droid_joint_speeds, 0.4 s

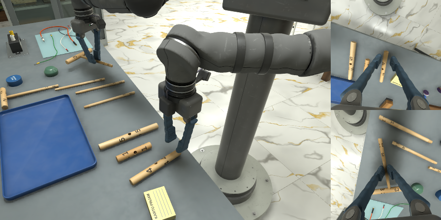R joints 78 1 103 111 73 103 129, 287 -579 52, 0 5 -100, 99 -11 0, 8. L joints 71 -4 -81 63 103 -109 76, 546 -111 59, 0 0 -100, 42 91 0, 27. Camera 952 50 526, -69 -33 -64, -44 90 1

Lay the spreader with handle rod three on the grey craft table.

[-0.17, -0.02, 0.06, -0.07, 0.22, -0.06, 0.08, 1.00, 0.00, 0.00, 0.00, 0.00, 0.00, 0.00, 0.00, 0.78]
